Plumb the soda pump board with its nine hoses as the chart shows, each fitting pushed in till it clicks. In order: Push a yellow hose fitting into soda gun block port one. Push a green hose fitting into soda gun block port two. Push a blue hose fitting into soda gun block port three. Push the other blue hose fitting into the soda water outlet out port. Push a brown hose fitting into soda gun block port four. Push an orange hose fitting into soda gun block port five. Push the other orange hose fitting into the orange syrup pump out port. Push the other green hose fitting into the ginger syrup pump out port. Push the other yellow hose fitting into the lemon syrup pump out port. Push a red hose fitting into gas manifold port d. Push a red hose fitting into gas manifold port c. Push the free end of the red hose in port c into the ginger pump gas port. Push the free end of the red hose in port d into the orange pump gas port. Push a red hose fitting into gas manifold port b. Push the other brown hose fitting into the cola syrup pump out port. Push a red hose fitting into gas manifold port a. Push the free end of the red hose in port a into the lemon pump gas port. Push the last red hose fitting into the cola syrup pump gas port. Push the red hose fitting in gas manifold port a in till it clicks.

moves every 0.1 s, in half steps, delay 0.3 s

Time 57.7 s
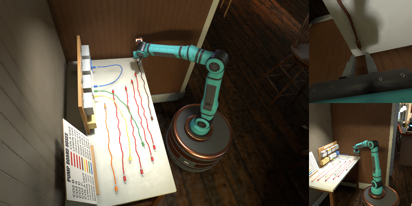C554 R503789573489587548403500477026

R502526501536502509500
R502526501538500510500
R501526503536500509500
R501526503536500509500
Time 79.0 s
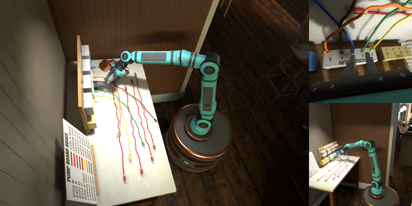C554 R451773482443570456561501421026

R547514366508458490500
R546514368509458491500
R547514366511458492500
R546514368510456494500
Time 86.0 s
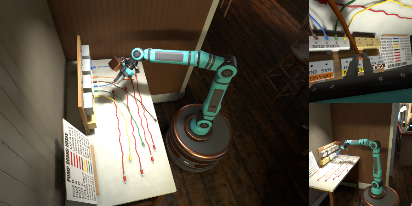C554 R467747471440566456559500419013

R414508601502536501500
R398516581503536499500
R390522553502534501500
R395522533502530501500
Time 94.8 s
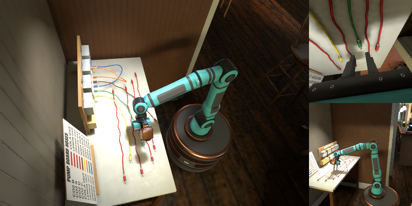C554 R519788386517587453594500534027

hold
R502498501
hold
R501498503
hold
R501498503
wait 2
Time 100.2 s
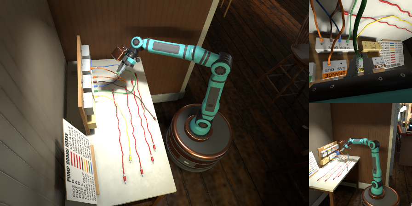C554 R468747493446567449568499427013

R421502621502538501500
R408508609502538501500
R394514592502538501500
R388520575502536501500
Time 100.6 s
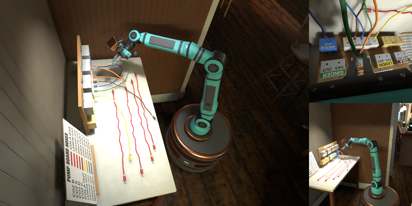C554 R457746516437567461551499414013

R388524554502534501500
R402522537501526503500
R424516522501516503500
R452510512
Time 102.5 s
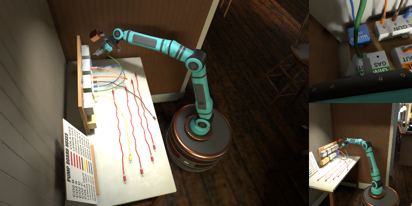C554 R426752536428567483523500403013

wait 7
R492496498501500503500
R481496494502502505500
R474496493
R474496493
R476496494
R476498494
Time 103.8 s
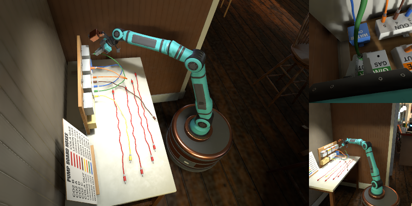C554 R423751535426565484522500402013

R474498493499500502500
R473498492
R479496493
R481496494
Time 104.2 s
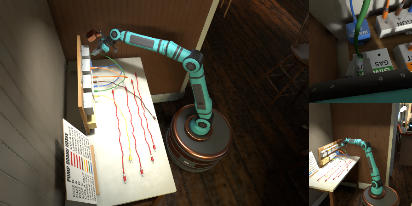C554 R419751534426566483523500403013

hold
hold
hold
R490494497501500503500
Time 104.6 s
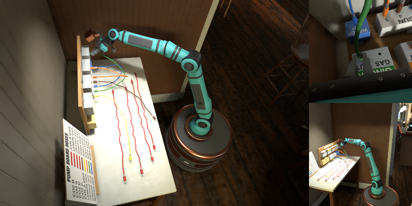C554 R418751534427566483522500403013

R490492497502500501500
R490494497
R489496496500502504500
R489498496500502509500
R489500496
R489502496499500511500
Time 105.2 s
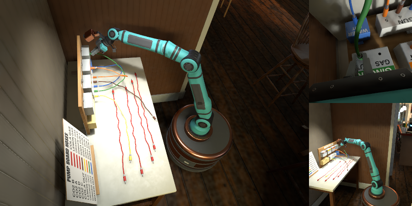C554 R418751534428567483523500403013

hold
R489500496499500506500
R489498496499502502500
R489496496500502500500
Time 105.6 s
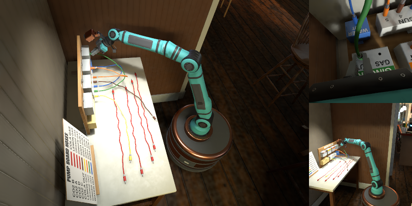C554 R418751534426565483523500403013

hold
hold
hold
R495498497500500504500
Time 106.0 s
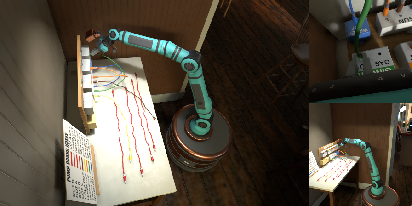C554 R418751534427566483522500403013

R500498500500500504514
R503496499
R507494499501500503509
R528476504
R548458508
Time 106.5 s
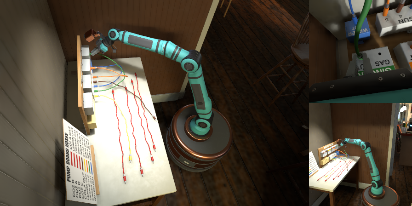C554 R418751534426566483522500403027

R574438511500492500500
R591428505500484496500
R597440474501476494500
R593460435501474494500
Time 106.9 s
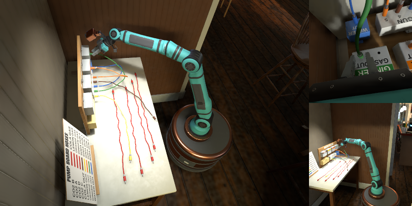C554 R422748535426565483523501403028

R579488395503472495500
R566508377504472493500
R555522368502472492500
R551526366502472492500
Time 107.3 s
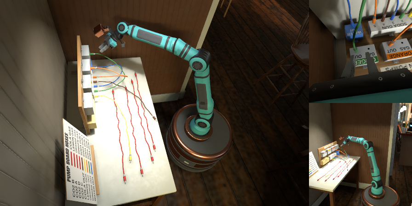C554 R438739529430567474535500406028

R551528366502472492500
R552528364504472493500
R551528366504472493500
R550528365503470495500
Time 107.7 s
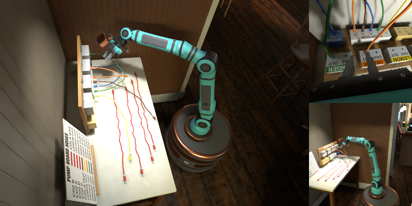C554 R448743504439571464551501414028

R550528365503470495500
R550528365503472495500
R551528366504472493500
R551528366506472494500
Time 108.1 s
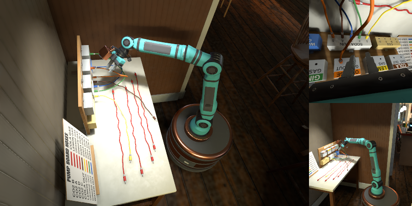C554 R455748485447573457563501423028

R550526368505472496500
R551528366505472496500
R550528368505472496500
R551528366505472496500
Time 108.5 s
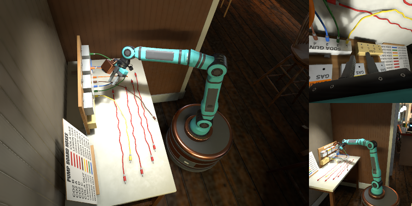C554 R463753462457576452575501434028

R550526368505472496500
R550526368505472496500
R549526370505470496500
R549528370505472496500
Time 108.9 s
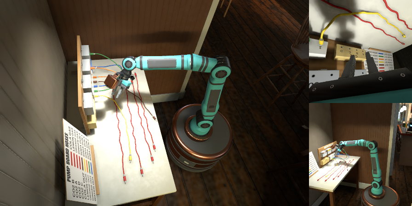C554 R471758440466579448585501447028

R549528370505472496500
R550528368506472497500
R550528368505472498500
R549528370505472498500
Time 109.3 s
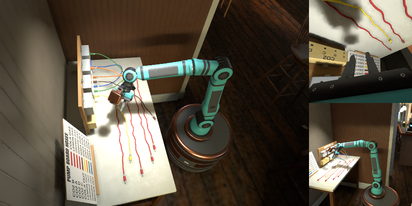C554 R479763418477581446592500462028

R549530371505472498500
R549534374505472498500
R547544378505472498500
R545556381505472498500
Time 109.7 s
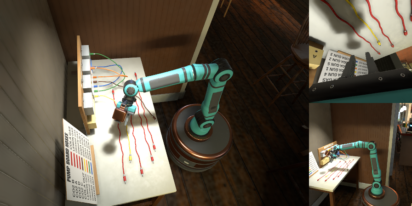C554 R487769395487583447597501477028

R542568391505472498500
R538574402505474498500
R531568423503480499500
R521554445502486501500
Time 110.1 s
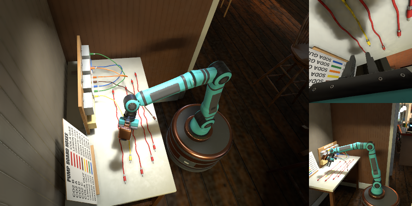C554 R495777374496586449600500493028

R514532471
R507514488
R504502497
R502498501498500499500
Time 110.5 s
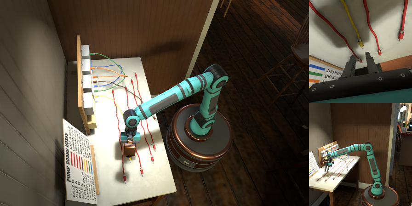C554 R500788362502587451600500505028

hold
hold
hold
hold
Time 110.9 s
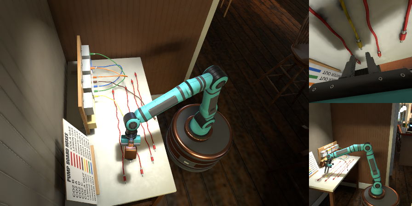C554 R500789360503587450600500506028

hold
R500498504
hold
hold
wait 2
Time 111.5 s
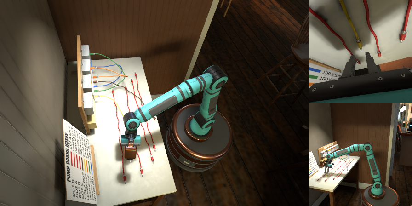C554 R500790361503587450600500506028

R502510501489498499500
R504522500478498499500
R504532500467496498500
R505534498465496497500
R504536497465496497500
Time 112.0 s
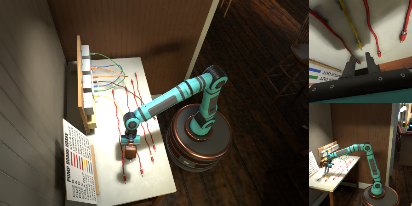C554 R500791361504584446600500506028

R504536497467498498500
R503532499476498498500
R502524501
R503516499
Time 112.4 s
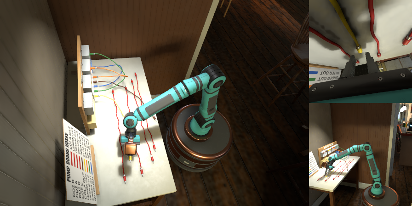C554 R501798360506570429600500509028

R500508500
hold
hold
R502498501500500500472
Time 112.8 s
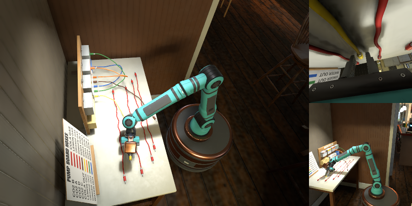C554 R501801360507567426600500509028

hold
hold
hold
R502494501
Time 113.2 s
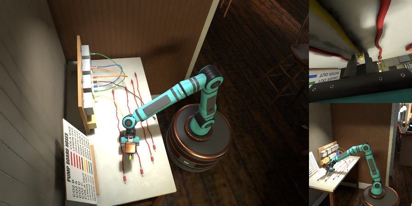C554 R501802360507567426600500509014

R501476503499502502500
R499452506499504502500
R493422521500514500500
R485400540500526500500
R477392563500536500500
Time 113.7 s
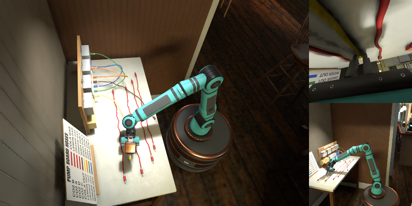C554 R501800360506567426600500509013

R471394580499540502500
R466402593499540502500
R464406601500540500500
R463410603502540501500
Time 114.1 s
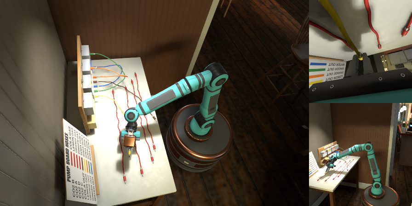C554 R498784367496567426600500494013

R464410606502542501500
R464410606502542501500
R463412608501542503500
R462418614501542503500
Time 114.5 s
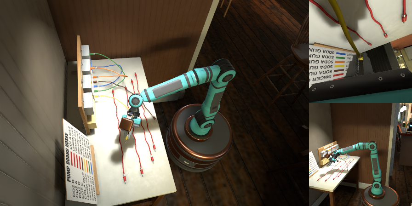C554 R492769384479567429596499471013

R462428618502542501500
R461440625500542500500
R459454631500540500500
R459470635502542501500
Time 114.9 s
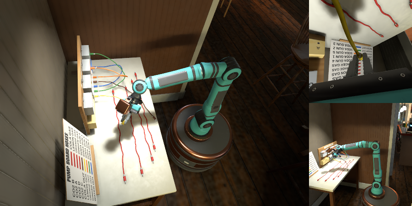C554 R485754403462567436586500448013

R457478639502542501500
R459484640502542501500
R456488640502542501500
R448494636502542501500
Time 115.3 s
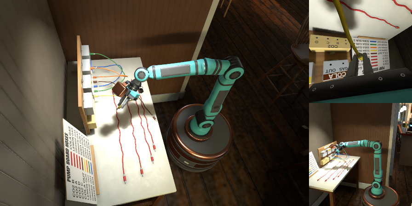C554 R478747425448567447571499429013

R435500626502542501500
R413508607502542501500
R396516589502540501500
R388522561502538501500
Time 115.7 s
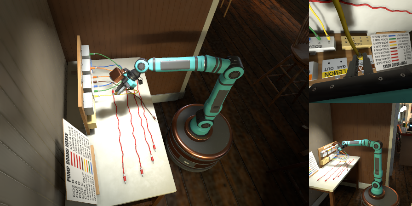C554 R470745448437567461552499414013

R393524541502534501500
R412520522502524501500
R436514512503514502500
R463508505
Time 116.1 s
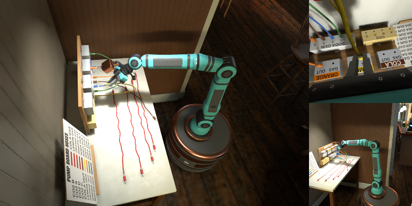C554 R453748463430567477531499405013

hold
hold
hold
hold
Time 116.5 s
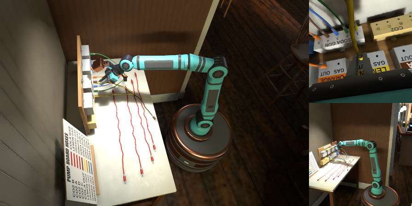C554 R442751465428567484523500403013

hold
hold
R504496497
R505496496
hold
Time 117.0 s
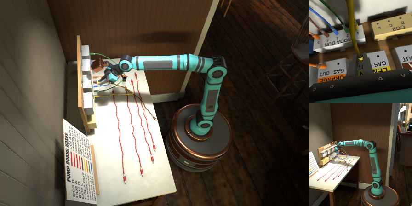C554 R442751465428567484523501403013

hold
hold
hold
hold
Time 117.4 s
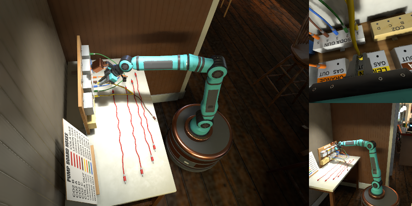C554 R442751465428567484523501403013

hold
R489500499499500497500
R479500497499500493500
R471502495
R473500494
R476498494
R479496493
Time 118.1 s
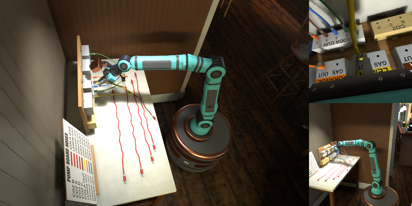C554 R439752465430569483523500403013

R474500493
R473500492501500503500
R479498493500500500500
R482498495
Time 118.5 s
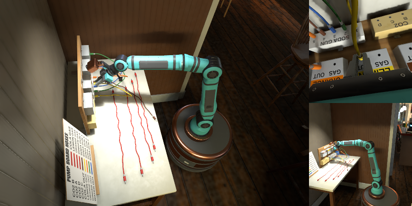C554 R435751464430569483523500403013

hold
hold
hold
hold
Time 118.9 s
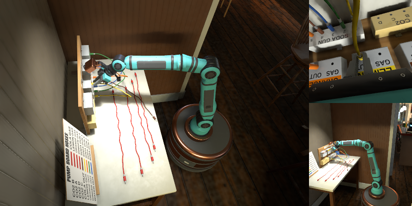C554 R434751463431570484522499403013

R497498498
R501498498500500504514
hold
R504498500
hold
R509490500
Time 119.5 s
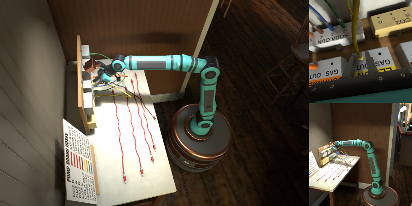C554 R433752463430570484523500403027

R521480503
R540462506500498500500
R567442512501488498500
R585432508502478497500
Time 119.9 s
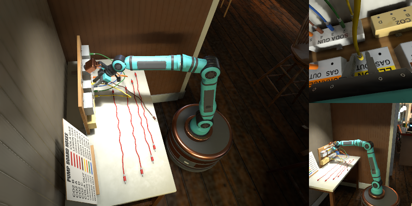C554 R434751463430569484522500403027

R594444479503470495500
R591466443501466494500
R577496406502462492500
R561520385504462493500
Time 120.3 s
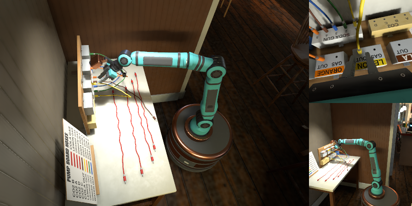C554 R447741464433570477532500405027

R549534374504460493500
R542540370503462495500
R542540370503460495500
R542542370503460495500
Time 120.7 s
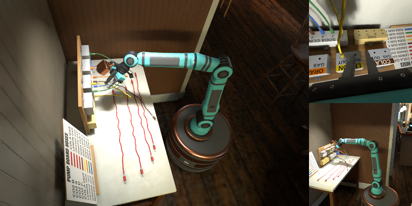C554 R458743447442573465552501414027

R541542372504460493500
R541542372504462493500
R541542372503462495500
R541542372505462496500
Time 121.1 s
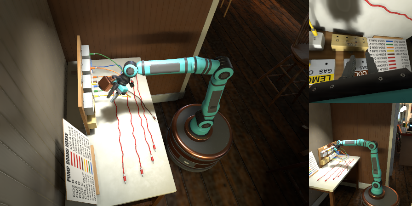C554 R465750426453576455570501428027

R541542372505462496500
R541542372505460496500
R542542375505460496500
R542542375505460496500
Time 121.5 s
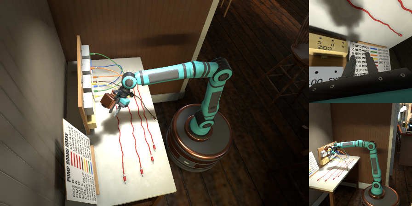C554 R471757404466579448584501446027

R542542375505462496500
R542542375506462497500
R541542376505462498500
R541540376505462498500
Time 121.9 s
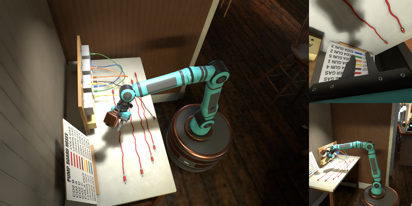C554 R478765383480581445594500466027

R541542376505462498500
R541542376505462498500
R540544378505462498500
R539544380504462500500
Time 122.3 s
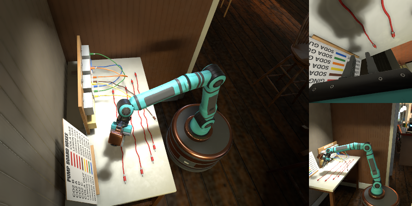C554 R484772362493583445599501488027

R538548386504462500500
R535550396504464500500
R529550420504472500500
R521544445503482499500
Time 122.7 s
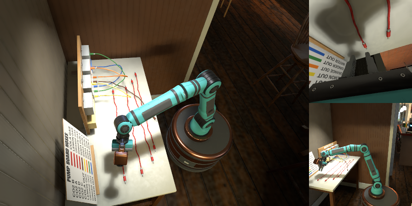C554 R491780341505585448599501510027

R511528472
R506512490500496500500
hold
R502498501
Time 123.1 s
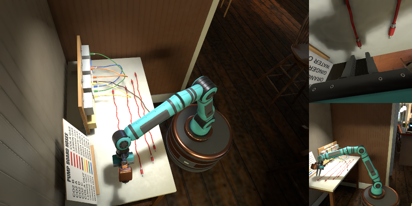C554 R495788330512587451597500523027

hold
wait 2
R501496503
R499496506
hold
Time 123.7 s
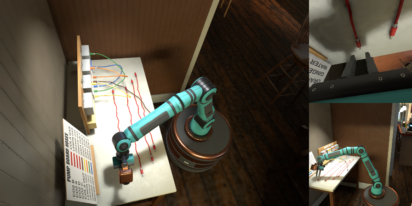C554 R495789329512587452597500524027

hold
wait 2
R501508503488500498500
R502518501476500494500
R501526503466500490500
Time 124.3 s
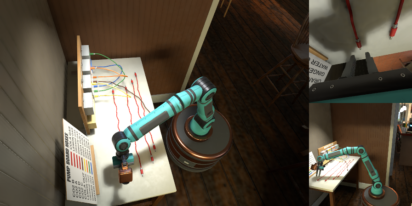C554 R495789330512587451597500524027

R501528503464500491500
R502528501464500491500
R503528499464500491500
R501526498464500491500
